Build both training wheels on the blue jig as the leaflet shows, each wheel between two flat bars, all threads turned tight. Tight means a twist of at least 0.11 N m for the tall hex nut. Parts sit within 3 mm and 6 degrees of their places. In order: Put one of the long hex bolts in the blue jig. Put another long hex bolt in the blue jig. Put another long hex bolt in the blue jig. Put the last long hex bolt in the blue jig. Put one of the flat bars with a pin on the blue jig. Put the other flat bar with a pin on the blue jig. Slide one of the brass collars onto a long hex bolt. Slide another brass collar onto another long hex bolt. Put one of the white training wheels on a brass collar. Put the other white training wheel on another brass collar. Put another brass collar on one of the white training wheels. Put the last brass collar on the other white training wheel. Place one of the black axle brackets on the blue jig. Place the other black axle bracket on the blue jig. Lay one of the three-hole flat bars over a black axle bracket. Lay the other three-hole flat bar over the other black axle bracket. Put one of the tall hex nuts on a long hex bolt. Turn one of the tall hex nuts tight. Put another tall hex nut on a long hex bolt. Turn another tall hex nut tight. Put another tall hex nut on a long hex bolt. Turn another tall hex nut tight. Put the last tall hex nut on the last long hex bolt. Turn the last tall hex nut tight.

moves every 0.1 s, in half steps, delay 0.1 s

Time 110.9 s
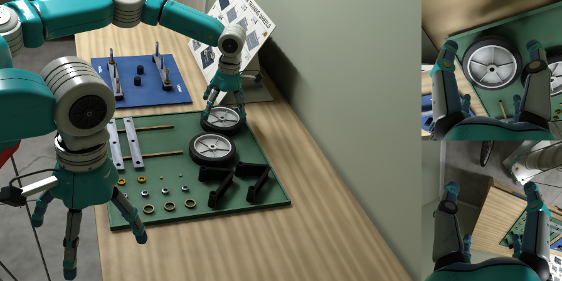C538 R466626357500600500512500599126t500427623i572500623m500572623r428500623e403568322 L523689532500600500571499430126t500576621i575500622m500425622r424500621e452621541

hold
hold
L500510500
L497526500500502500500
L497534500
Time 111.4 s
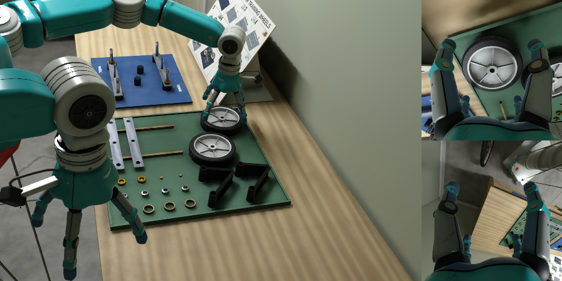C538 R466626357500600500512500599126t500427623i572500623m500572623r428500623e403568322 L523691532501600500571499430126t500577620i577500621m500423621r423500620e453621541

L497532500
L497524500
L498516501
L498508501
hold
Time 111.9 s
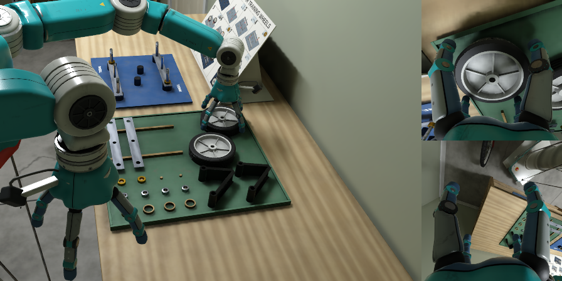C538 R466626357500600500512500599126t500427623i572500623m500572623r428500623e403568322 L523698532500600500571500429126t500577620i577500621m500423621r423500620e453625540

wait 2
Lt500494502i495500502m500507502r504500502
hold
Lt500495502m500505502r504500502
Li496500502m500505501r504500502
Li493500501m500506501
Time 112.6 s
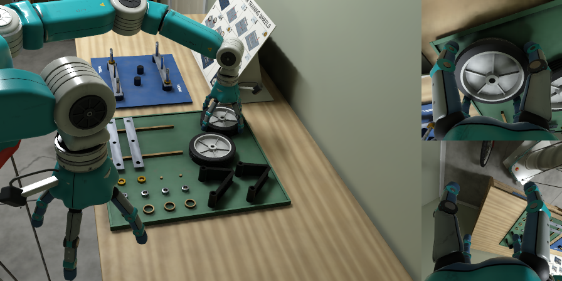C538 R466626357500600500512500599126t500427623i572500623m500572623r428500623e403568322 L523699532500600500570500429126t500572622i573500622m500429623r426500622e453626540

Lt500499501r507500501
Lt500495500m500499500
Li501500500m500498500r501500500
Lt500499501i498500501m500502501r501500501
Lt500494503i485500503m500514503r513500504
Lt500486504i474500503m500527503r525500504
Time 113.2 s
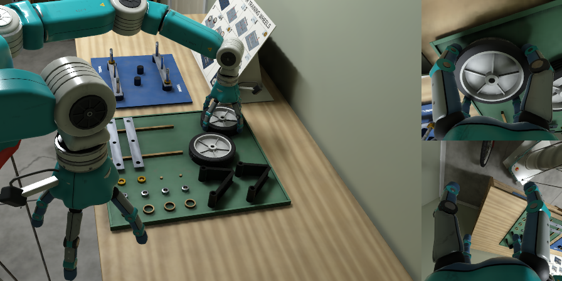C538 R466626357500600500512500599126t500427623i572500623m500572623r428500623e403568322 L523699532500600500571500429124t500568623i568500623m500431623r430500623e453626540

Lt500480503i469500502m500532502r531500503
Lt500480503
Lt500481503i470500502
Lm500531502
Lt500482503
hold
L498490501
L498478501
L500458500
